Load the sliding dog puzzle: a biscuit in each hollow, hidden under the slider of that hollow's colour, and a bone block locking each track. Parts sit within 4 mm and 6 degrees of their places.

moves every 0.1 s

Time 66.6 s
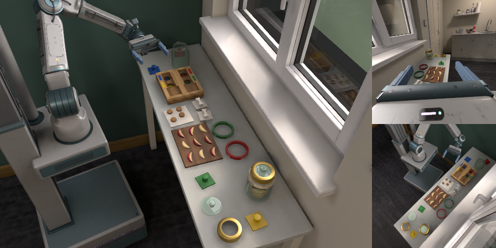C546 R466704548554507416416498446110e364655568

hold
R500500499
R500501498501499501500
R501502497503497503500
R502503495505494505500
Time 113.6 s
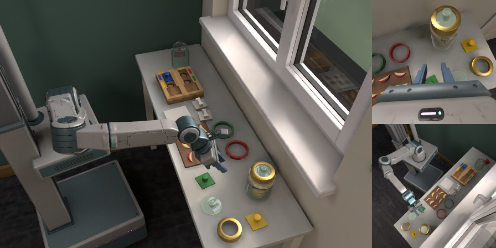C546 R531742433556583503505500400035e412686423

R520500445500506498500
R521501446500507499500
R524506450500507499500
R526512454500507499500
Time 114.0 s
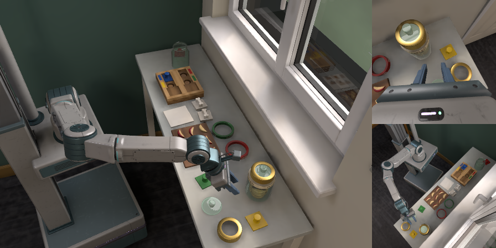C546 R539742414557582499498500400035e419694423

R526519464499507498500
R525522475499507498500
R521521487499505499500
R515516494500504499500
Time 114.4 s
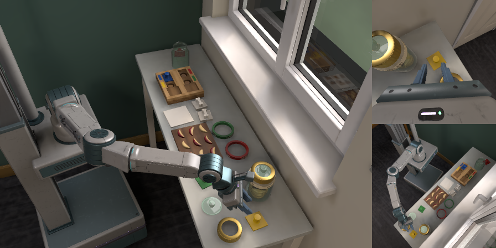C546 R550751400558581493488500401035e431704427

R508509498
R503504499
hold
hold
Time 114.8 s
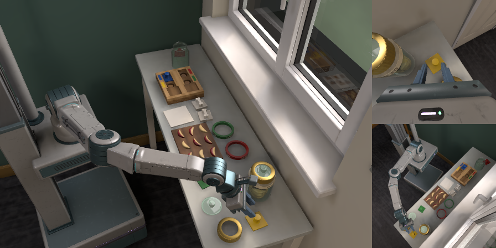C546 R552754399558581492486500401035e433706429

hold
hold
R502503499
R504507498
R506513498
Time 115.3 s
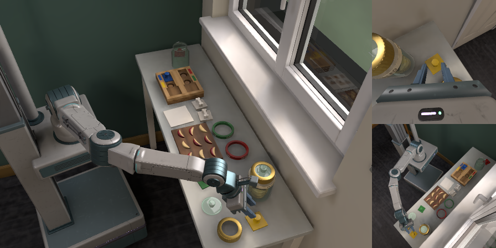C546 R553755399558581492486500401035e434707429

R508516497
R510518497
R511517498
R509514499
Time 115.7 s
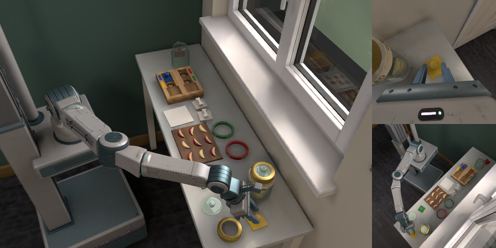C546 R556762398558581492486500401035e439712432

R507509499
R504505499
R502502499
hold
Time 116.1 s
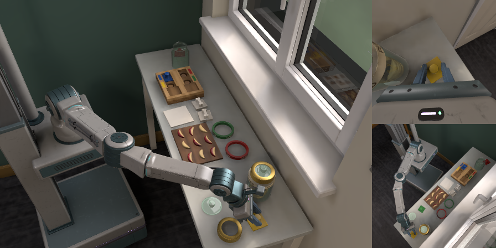C546 R558764397558581492486500401035e442715434

hold
R500500501500500500480
hold
hold
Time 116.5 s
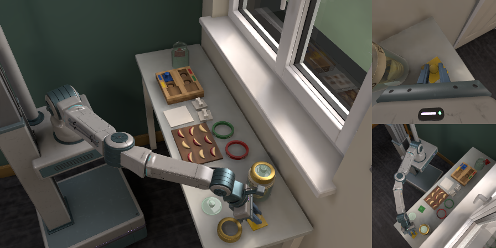C546 R558764397558581492486500401022e442715434

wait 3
R500497500500500500504
R499494500
R496488502
R492483503
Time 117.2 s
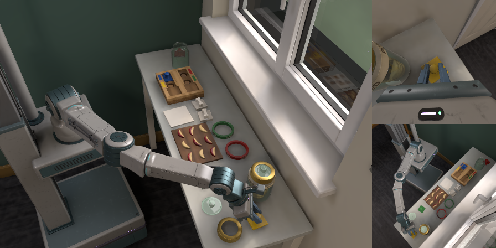C546 R558762398558581492486500401022e441713434

R486475505
R480470509
R475463514
R472460519500500499500e464466484
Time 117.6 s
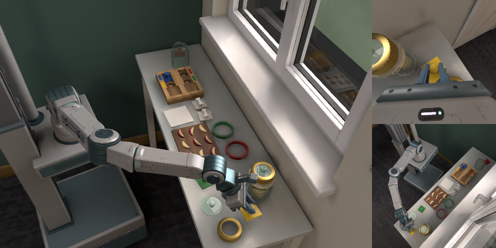C546 R551751401559581492486500401022e431703428

R471463527
R470469534
R473478543501501500500
R475486548
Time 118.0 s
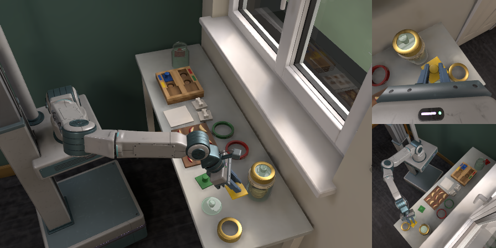C546 R539738414560580491485500401022e417688425

R478493551
R479496553500500499500e484472508
R480497553
R480497553
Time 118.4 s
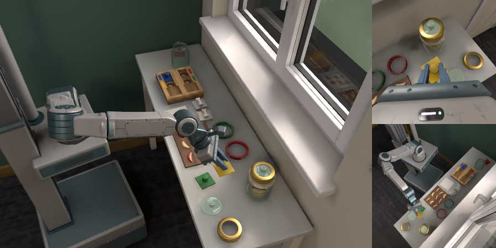C546 R530736436560579491484500401022e409675428

R480497553501500500500
R480498554e494475517
R480499553e496476518
R480499552500500499500e498476520
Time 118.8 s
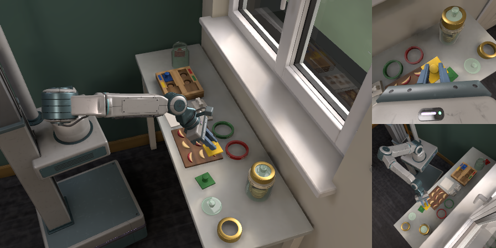C546 R522735457561579491484501401022e407664435

R480499553e500477522
R480499553e502479523
R480500553501501500500e504481523
R481500552
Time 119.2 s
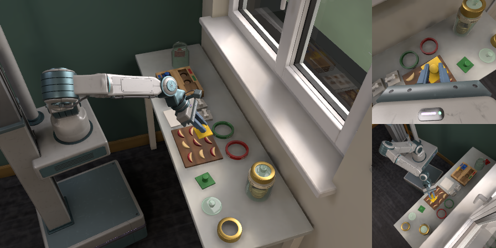C546 R514735479561578491484502401022e407655445

R481500553
R481500553e509485525
R480501553e511488525
R481501553500500499500e512489525
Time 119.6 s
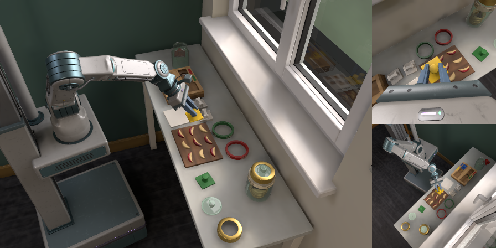C546 R506735500561578491483502401022e411649455

R481501553e514490528
R481501553e515492529
R481502553e517493530
R481503553e519495531
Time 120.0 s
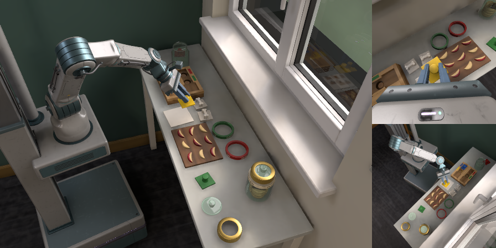C546 R500735519562578491483502401022e417645467

R481505553e522498532
R482509552501500500500e525502533
R483515550501500499500e529507535
R484521547501501499500e533512536
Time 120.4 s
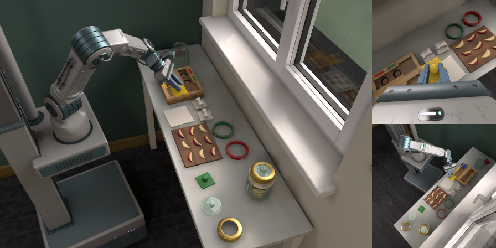C546 R492738541562578491483503402022e427645481

R486525541501501499500e533516534
R488525535e530517531
R491521525500500499500e524515525
R494516517500500499500
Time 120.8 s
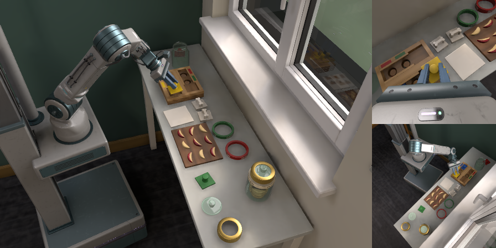C546 R486749558564577491482503402022e439652493

R497510510
R498506506
R499503503
hold
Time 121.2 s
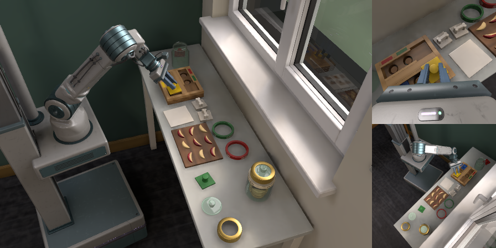C546 R485752561564576491482504402022e442654497

R500500501
hold
R500500500
hold
hold
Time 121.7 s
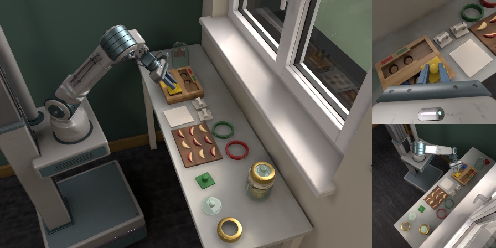C546 R485752561564576491482504402022e442654497

hold
R500501500
R500503500500501499500
R500504500
R500505500
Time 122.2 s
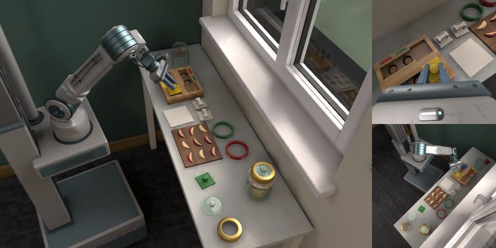C546 R485753561565576490481504402022e443655498

R500504500
R499504500
R499504500500500501500
R500505500500500502500
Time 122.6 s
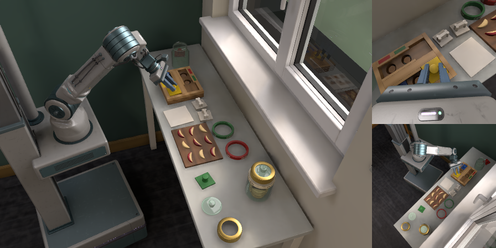C546 R485755561564576490481504402022e444656498

R501505500499500504500
R501505500498500505500
R501505500499500504500
R501505500499500503500
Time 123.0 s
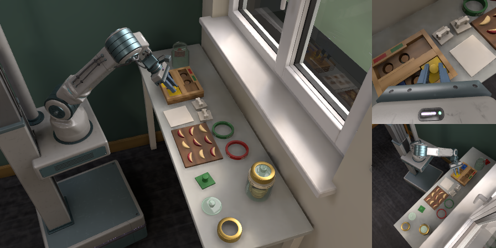C546 R486757561560580489481501402022e446657498

R501503500
hold
R499501500
hold
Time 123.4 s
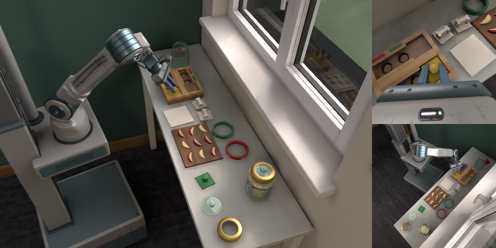C546 R486758562559580489481500402022e446658498

hold
R499500503
R498500508
R495500515e506506510
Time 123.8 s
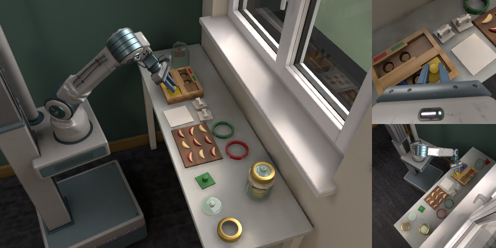C546 R485758564559580489481500402022e447658500

R493500521
R492500524
R492500525
R493500520
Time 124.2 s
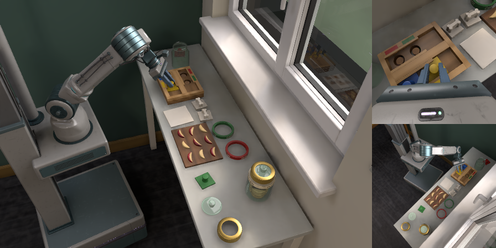C546 R482758572559580489481500402022e449661507

R496500514
R498500508
R499500504
hold
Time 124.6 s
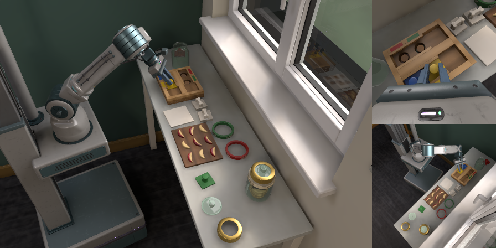C546 R481758576559580489481500402022e449661510

R500500500500500500510
hold
hold
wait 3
R499496500
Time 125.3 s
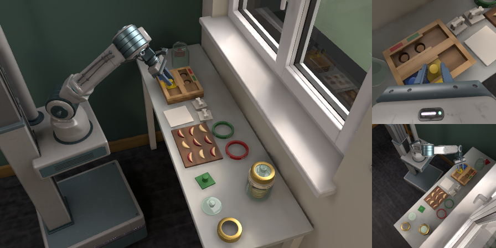C546 R481758576559580489481500402032e449662510

R498491500500500501500
R495483501501502502500e494493495
R494477502501505503500e493492494
R492472506502509506500
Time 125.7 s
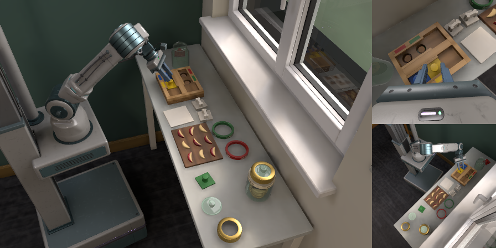C546 R479751577556582487476501403032e447659509

R492470510503512508500
R491469517504514509500
R490470524504514509500
R491472529503514509500e502505520
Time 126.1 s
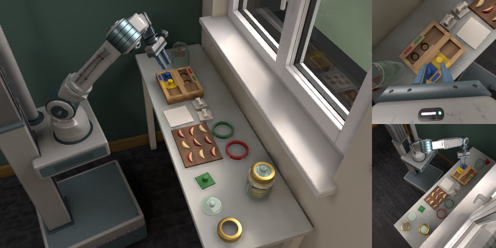C546 R476740583544588483460502408032e444656511

R492475531503513509500e505509524
R494481528503511508500
R495485523503509506500
R497490515502506503500
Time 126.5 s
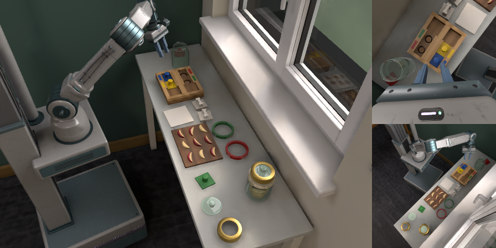C546 R473730595529594481445500417032e446659520

R498494509501504502500
hold
hold
hold
hold
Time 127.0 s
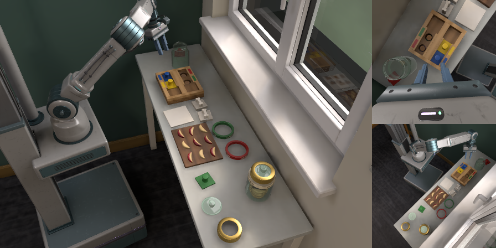C546 R472729597528594480443500418032e446660522

B501500500
B510500500
B525500500
R502501501 B540500500
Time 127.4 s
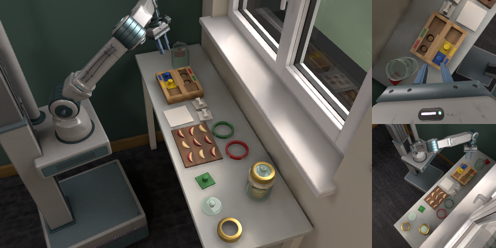C546 R476729598528594481443500418032e449660524

B547500500
B543500500
B530500500
hold
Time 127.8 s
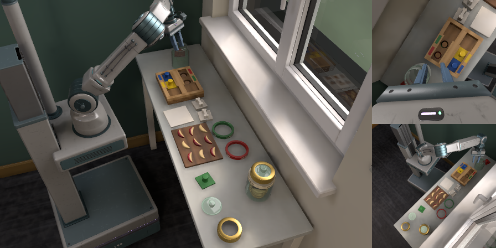C546 R492730606528594480443500418032e464660532

hold
hold
hold
hold
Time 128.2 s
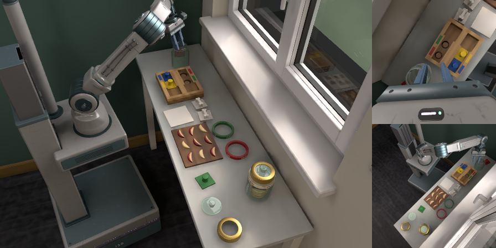C546 R491729606528594480443500418032e465660532

hold
R500500504501501501500
R500500509502503501500
R499501518503506503500
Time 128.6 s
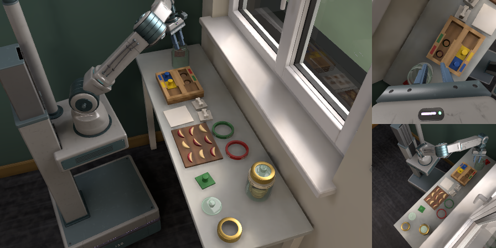C546 R491730608527594481441500419032e465661533

R498501526504508504503
R498502536506511506500
R499502542508513507500
R499502547509514508500
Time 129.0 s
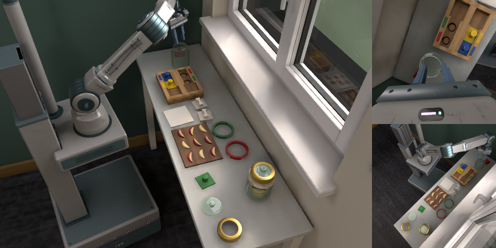C546 R491730624515598487428501430035e466667543

R498502548509515508500e502526535
R498504546509515507500e501526534
R499509543509514507500
R499518538507511506500
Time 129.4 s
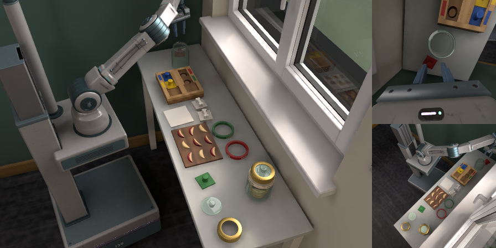C546 R490733642503600497416501447035e467677558

R499528533505508504500
R500535524503504502500
R500537516
R501531509
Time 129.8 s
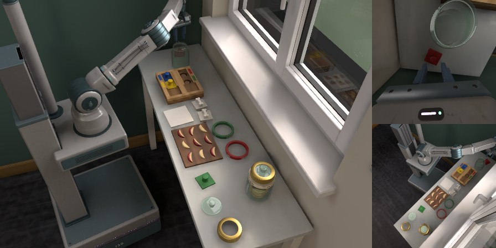C546 R490747651500600500413500451035e466687566

R500522505
R501512502
R500505500
hold
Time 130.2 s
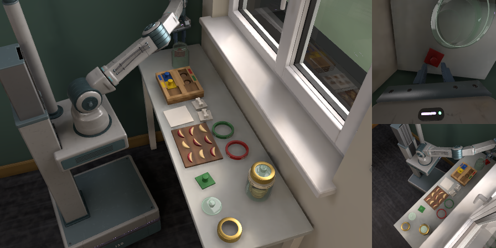C546 R490751652500600500413500451035e467690567

hold
hold
R500504501
R500509501
R500516502
